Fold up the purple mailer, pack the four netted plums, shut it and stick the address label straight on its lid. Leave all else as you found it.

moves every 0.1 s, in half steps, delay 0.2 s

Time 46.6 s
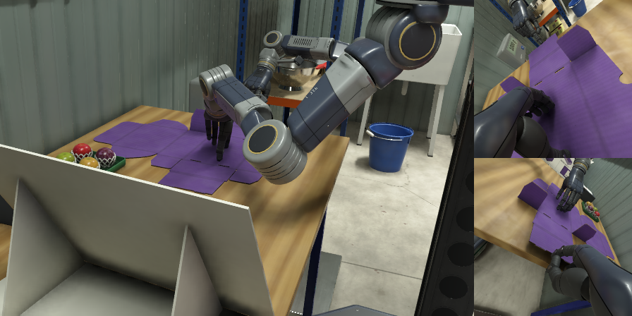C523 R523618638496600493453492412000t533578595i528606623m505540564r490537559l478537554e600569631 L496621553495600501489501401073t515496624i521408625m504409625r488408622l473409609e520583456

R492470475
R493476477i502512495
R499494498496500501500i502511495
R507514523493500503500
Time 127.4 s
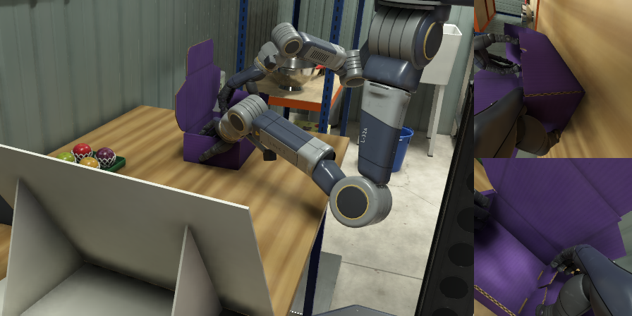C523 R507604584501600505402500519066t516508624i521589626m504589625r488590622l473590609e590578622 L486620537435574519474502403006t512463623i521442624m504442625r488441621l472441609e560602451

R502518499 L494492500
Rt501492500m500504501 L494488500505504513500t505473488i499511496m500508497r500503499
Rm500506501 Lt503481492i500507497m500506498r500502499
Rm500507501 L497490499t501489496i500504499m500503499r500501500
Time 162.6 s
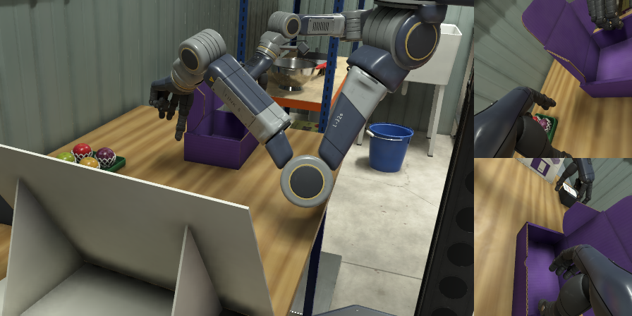C523 R515595573496600504424500435046t515518624i521578625m504580625r488579622l472581609e592548638 L466590512482598510539516410083t515502625i524405627m506404625r490460566l479461560e536593452

R527474567505492513500t500495500 L422518516502498495500t500497500i500497499m500503500r499500500l501500500
R513478564506486515500t500494500i500505500m500505500r500505500l501503500 L422518516501498493500t500497500i500507499m500505500
R508480562506484515500r500504500l500503500 L422518516501498493500i500506498m500504500r500500501l500500501
R507480560506484515500t500494500i500506500m500505500r500506500l500505500 L422518516501498493500t500498500i500507499m500505500
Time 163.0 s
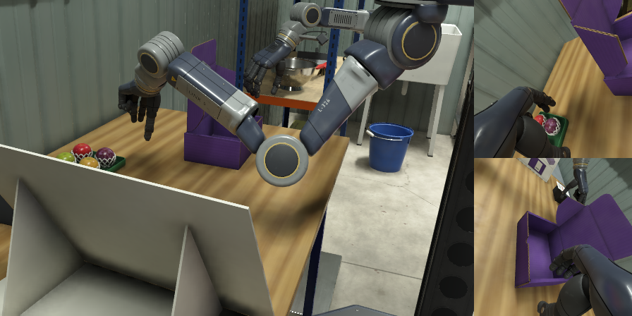C523 R524589588487599507425495434054t515512624i521581625m504582625r487582622l472585609e613546641 L449594516488599511541515410072t515494625i523405627m506409625r490460566l479461559e524586454

R507480560508484514500e536508492 L424516514502498495500t500497500m500504500
R507482560509484516500t500494500i500506500m500505500r500505500l500505499e531508492 L442512511503500497500i500504500
R507480560507484517500e529512491 L474506504t500495500i500504500m500504499r500500499l500500499
R507484545505486513500 Lt500485499i500508500m500508499r500500497l501500497
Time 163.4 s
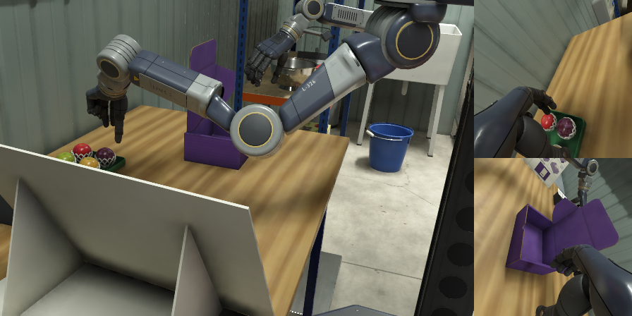C523 R524584602475596510435491425066t515506624i521588625m504587625r487588622l472590609e624549639 L432598519494599512543513411064t515492625i523413625m506414625r490460566l478461560e513575460

R504492520t500499500r500501500 Lt500499500i500502500m500501500r500500499l501500500
Lt500504500i500498500m500497501r500500501
Ll500500502
Li500498500m500498500
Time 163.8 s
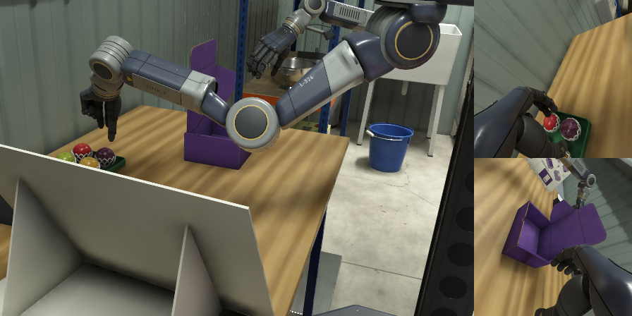C523 R525582610467594510442488420073t515503624i521591625m504590625r487591622l473591608e629551638 L431598520494599513543514411052t515485625i523418625m506419625r490460565l479461558e511572461

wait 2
L504498499
hold
L503498497
hold
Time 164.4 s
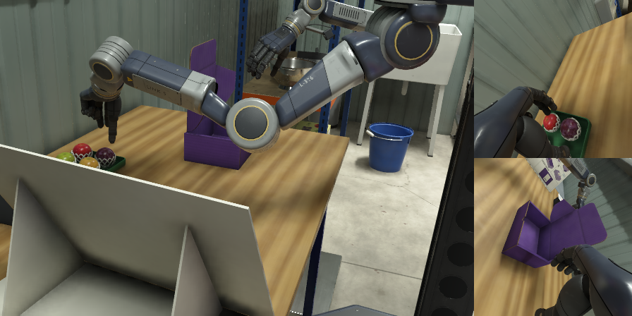C523 R525582609467594510442488420073t515503624i521591625m504590625r487591622l473591608e629551638 L431598520494599512543514411060t515491625i523415625m506416625r490460566l479461560e511573461

hold
R504498499
R506498498 L506498498 B501500500
R509498496 L510498498 B504500500
R513500495 L514500497 B507500500
R517500493 L515500494 B509501500
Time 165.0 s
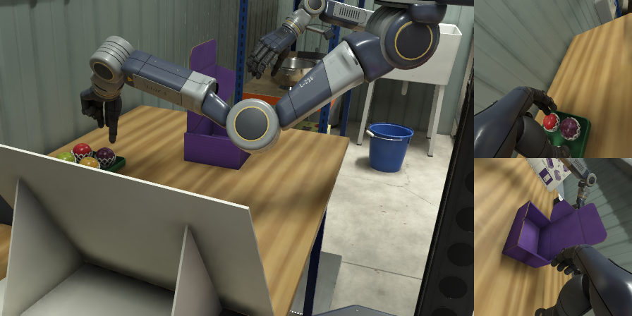C523 R525582609467594510442488420073t515503624i521591625m504590625r487591622l473591608e629551638 L431598519494599513543514411060t515491625i523415625m506416625r490460566l479461560e511573461

R520500492 L520502492 B510501500
R524498490 L526500490 B512501500
R529498491 L529498491 B514501501
R531500492 L527498493 B515501501
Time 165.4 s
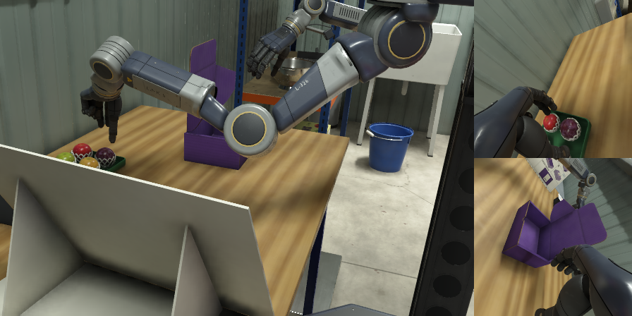C523 R525582610467594510442489420073t515503624i521591625m504590625r487591622l473591608e629552638 L431598520494599512543514411060t515491625i523415625m506416625r490460566l479461560e510576461

R529500491 L529500491499500498500 B515501500
R529500491e524496490 L529498491e514512486 B514501500
R529500491 L529498491e514512486 B514501500
R529498491 L527498491e515512490 B513501501
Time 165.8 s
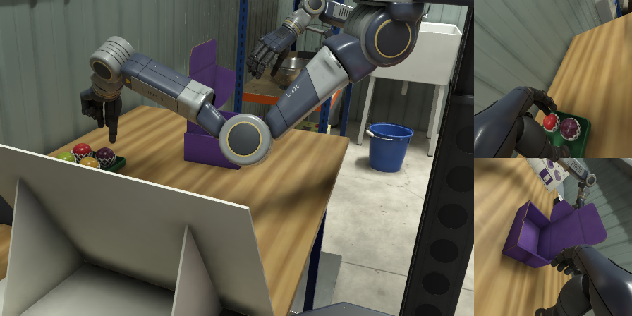C523 R525582610467594510442488420073t515503624i521591625m504590625r487591622l473591608e628554637 L431598520494599512543514411060t515491625i523415625m506416625r490460566l479461560e508580460

R524498490 L523500493 B512501501
R519500493 L519500494 B510501500
R516500496 L517498495 B508501500
R512498497 L513498495 B505500500
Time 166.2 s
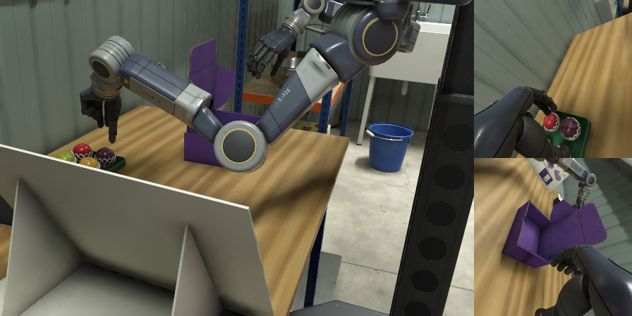C523 R525582610467594510442488420073t515503624i521591625m504590625r487591622l473591608e628553636 L431598519494599512543514411060t515491625i523415625m506416625r490460566l479461560e506583459

R509498496
hold
hold
hold
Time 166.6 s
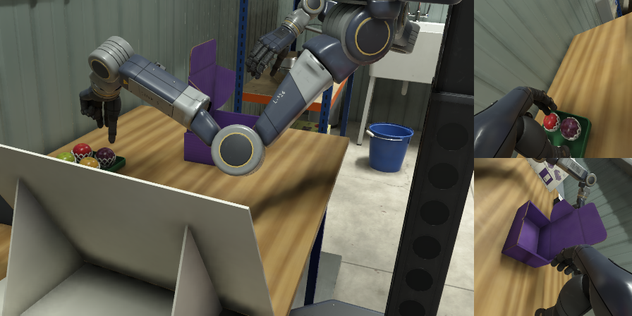C523 R524582610467594510442489420073t515503624i521591625m504590625r487591622l473591608e628554636 L430598519494599512543513411060t515491625i523415625m506416625r490460566l479461560e505584459

L500500500
hold
hold
hold
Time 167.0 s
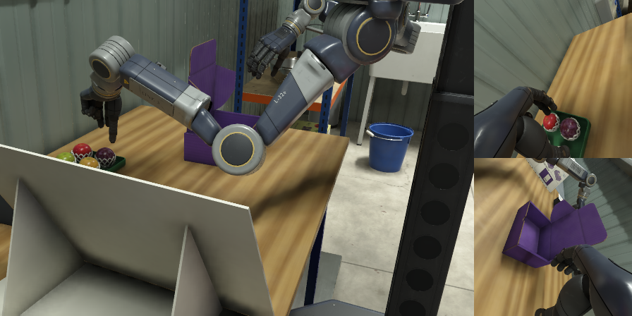C523 R525582610467594510442488419073t515503624i521591625m504590625r487591622l473591608e628554636 L431598520494599512543513411060t515491625i523415625m506416625r490460566l479461560e505584460

L494524513
L487552527
L488558524
L493552514501500502500
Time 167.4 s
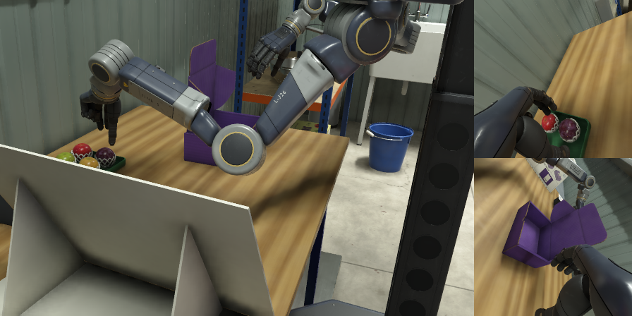C523 R525582610467594510442488419073t515503624i521591625m504590625r487591622l473591608e628554636 L430602522494599512543513411060t515491625i523415625m506416625r490460566l479461560e505584460

L498546505
L502540499
L501524497
L501508497
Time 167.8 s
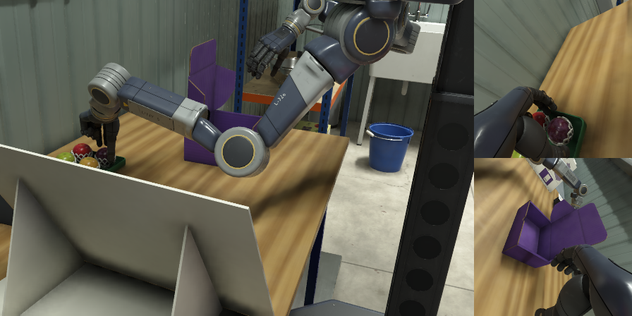C523 R525582610467594510442488419073t515503624i521591625m504590625r487591622l473591608e628554636 L428613525494599512543514411060t515491625i523415625m506416625r490460566l479461560e507586463

hold
Lt500496500i500504500m500504500
Lt500489500i500512500m500512500
L502504499i500512500m500512500
Lt500489500i500505500m500505500
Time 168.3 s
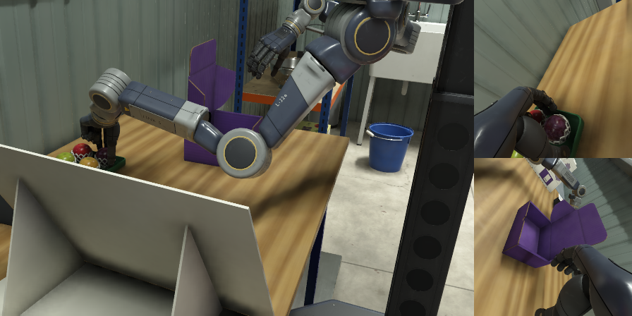C523 R525582610467594510442488419073t515503624i521591625m504590625r487591622l473591608e628554636 L428615525494599512543514411059t515491625i523416625m506416625r490460566l479461560e508587464

Lt500500499
Lt500496499i500501500m500503499r500500499l500500499
Lt500493498i500504499m500505498r500500497l501500497
Lt500493499m500505499
Lt500492499i500505499m500506499r500500497l501500497
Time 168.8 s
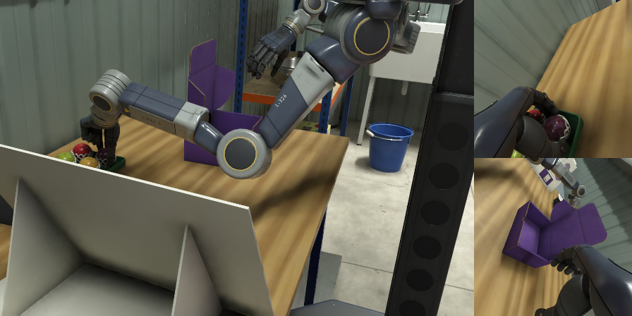C523 R525582610467594510442488419073t515503624i521591625m504590625r487591622l473591608e628554636 L428616525494599512543514411044t516483624i524426626m506424625r490460566l479461560e508587464

Lr500500497l501500497
Lr500500497
L501494497i499503500r500500497l500500498
L501470497t500492499r500500497l500500498
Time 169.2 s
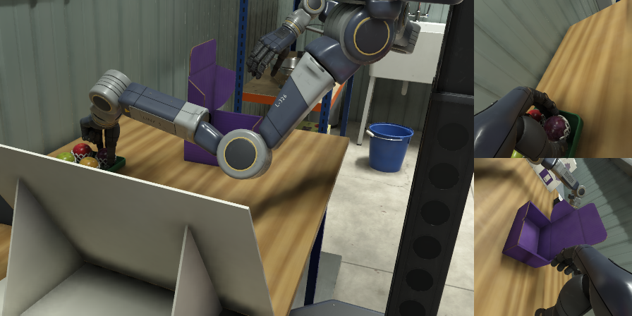C523 R525582610467594510442488419073t515503624i521591625m504590625r487591622l473591608e628554636 L428616525494599512543514411040t516482624i524428625m506426625r490460561l479461555e508587464

L506442498
L526434496r500499498l500499498
L553444494499500503500
L581464491497500503500
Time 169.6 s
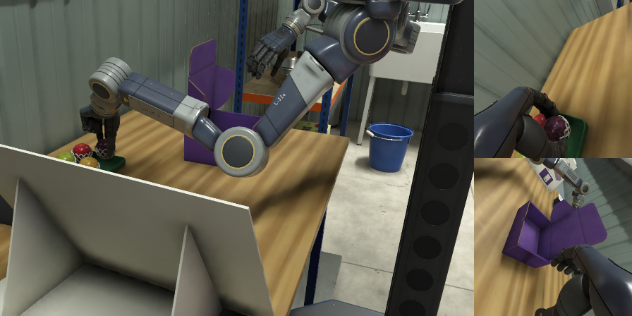C523 R525582610467594510442488419073t515503624i521591625m504590625r487591622l473591608e628554636 L429607524493599512543514411040t516482624i523428625m506426625r491460558l479461553e507586463

L599478488497500503500r499499499l500499499e558538483
L606484485497500503500
L607484487497500503500
L605484488497502503500r500499499l500499500
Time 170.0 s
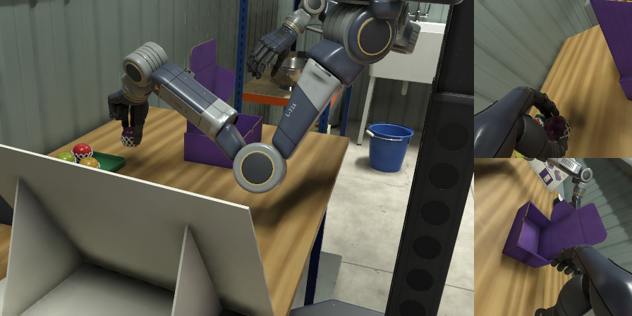C523 R525582610467594510442488419073t515503624i521591625m504590625r487591622l473591608e628554636 L447600522490599511543514411040t515482624i523428625m506426625r490459557l479459551e515592460

L605484488497502503500
L607486487496502501500
L607486487496500501500
L608484489497500503500
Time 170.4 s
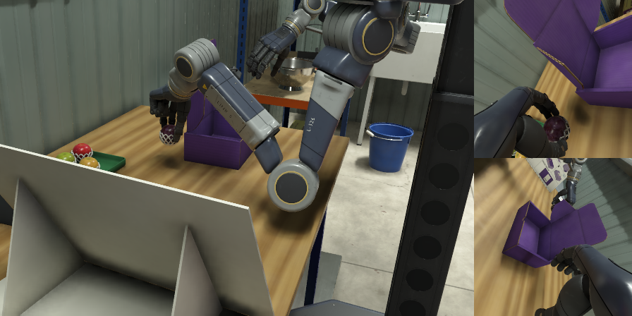C523 R525582610467594510442488419073t515503624i521591625m504590625r487591622l473591608e628554636 L467597520487599509542514410040t515482624i523428625m506426625r490458556l478458551e532600461

L607484498497502503500
L598488523497504503500
L585492550496506506500
L560496575498506505500
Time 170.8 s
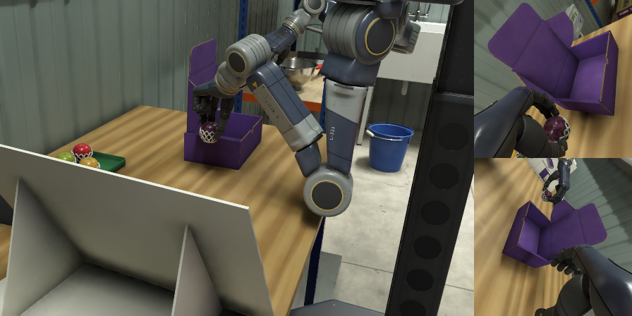C523 R525582610467594510442488419073t515503624i521591625m504590625r487591622l473591608e628554636 L493593519484598507542513410040t515482624i523428625m506426625r490458556l478458551e550605469

L535498592500506504500
L519502600500508504500
L511502603500508504500e386482494
L509502604500508506500e384474512
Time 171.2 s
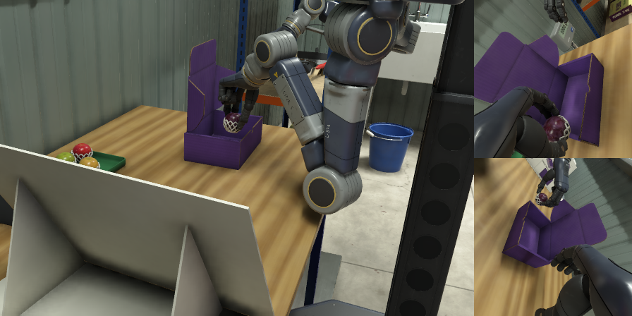C523 R525582610467594510442488419073t515503624i521591625m504590625r487591622l473591608e628554636 L504593537480598506537513408040t516482624i523428625m506426625r490458556l478458551e552605471

L507504603502508506500e400472531
L500514597501506504500
L489526584501504504500
L471546557
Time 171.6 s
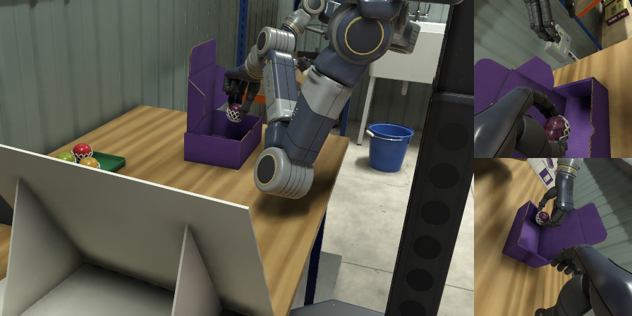C523 R525582610467594510442488419073t515503624i521591625m504590625r487591622l473591608e628554636 L505594560477597506531514406040t516482624i523428625m506426625r490458556l478458551e528600473

L458562530503502501500
L460566512
L469560504
L483552500
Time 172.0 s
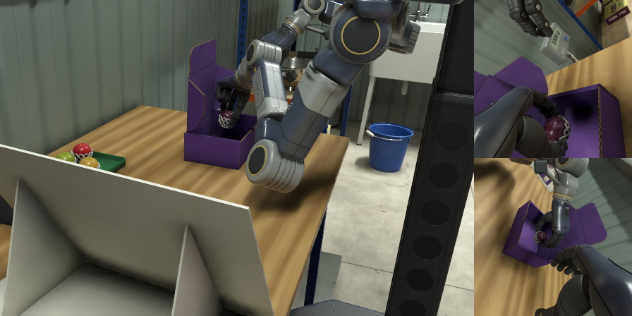C523 R525582610467594510442488420073t515503624i521591625m504590625r487591622l473591608e628554636 L499605572475597507529514405040t516482624i523428625m506426625r490458556l478458551e523598477

L496544500t500494499i500502499m500504499r500499500
L499526498t500498500i500501500m500501500
Lt500501500i500499500m500499500r500501500
Lt500502500i500498500m500498500r500501500
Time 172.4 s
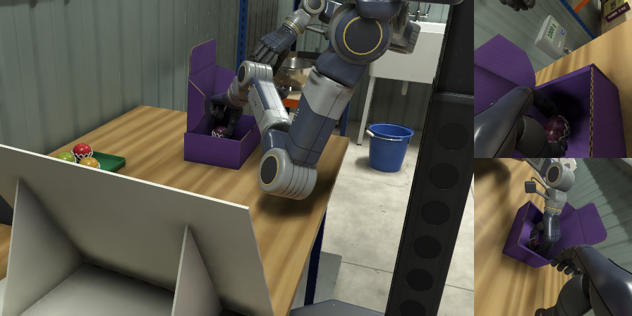C523 R525582610467594510442488419073t515503624i521591625m504590625r487591622l473591608e628554636 L496616572475597507529515405040t515482624i523428625m506426625r490458556l478458551e530601474

Lt500503500i500496500m500497500
L501500497t500504500i500495500m500496500
Lt500506500i500491500m500492500r500500503l501502502
Lt500504500m500494500r500501504l500501502
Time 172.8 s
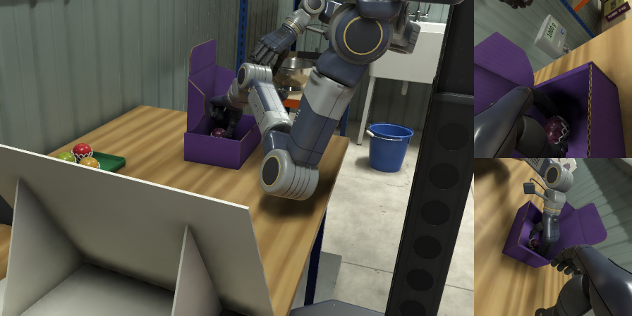C523 R525582610467594510442488419073t515503624i521591625m504590625r487591622l473591608e628554636 L496616572475597508529515405046t515485624i523425625m506423625r490458556l478458551e530601474

Li500495500r500501507l500502505
hold
Lr500500504
Lr500500502l501500502
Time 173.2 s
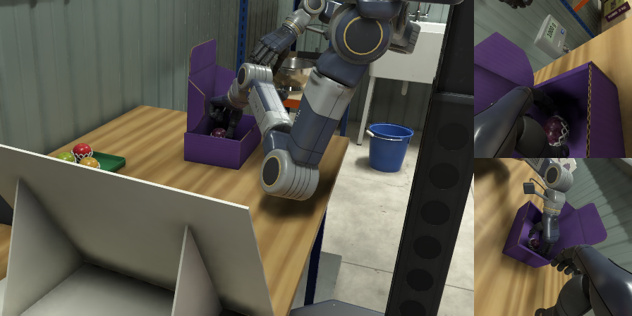C523 R525582610467594510442488419073t515503624i521591625m504590625r487591622l473591608e628554636 L496616572475597508529515406057t515489624i523417625m506417625r490460562l478460555e531601474

Lr500500502
Ll500500502
Ll500500502
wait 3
L499500496
hold
hold
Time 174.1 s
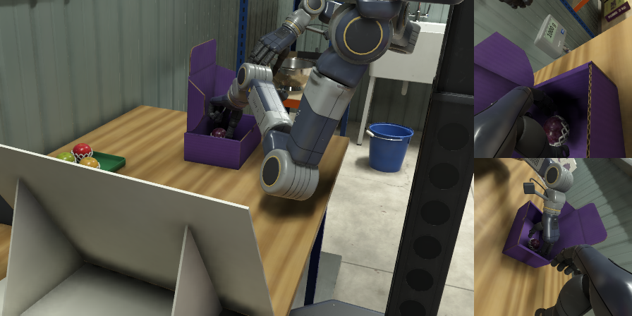C523 R525582610467594510442488419073t515503624i521591625m504590625r487591622l473591608e628554636 L496616572475597508529515405058t515490624i523417625m506417625r490460566l479461559e530601474

L501498497
hold
L503480497
L507448495e464486508
L522426491
L546422481
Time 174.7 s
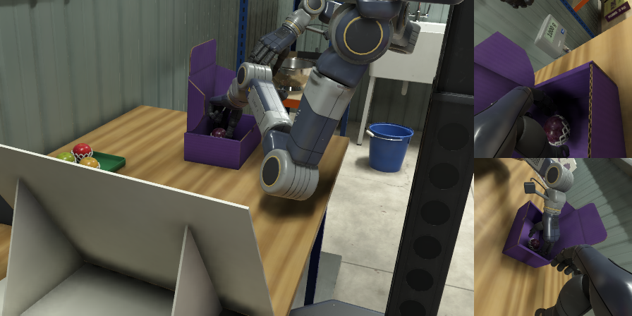C523 R525582610467594510442488419073t515503624i521591625m504590625r487591622l473591608e628554636 L496614572475597507529515406058t515490624i523417625m506417625r490460566l479461559e530601474

L549434461499498498500
L533454433499496498500
L513474409500494496500t500501500i500499500m500499500
L502486398500494494500
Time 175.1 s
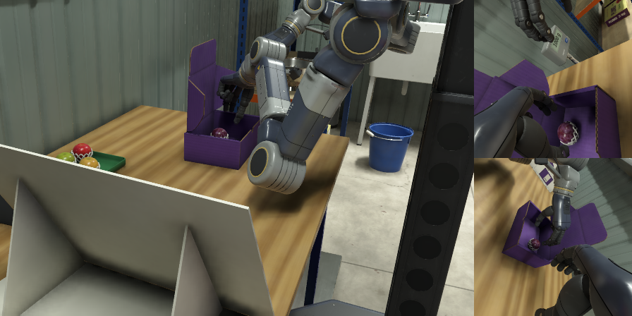C523 R525582610467594510442488419073t515503624i521591625m504590625r487591622l473591608e628554636 L502600569475597508529515406058t515490624i523417625m506417625r490460566l479461559e525599476

L494494395500494494500
L493496395498494494500
L491496398498494494500
L487496398500492496500
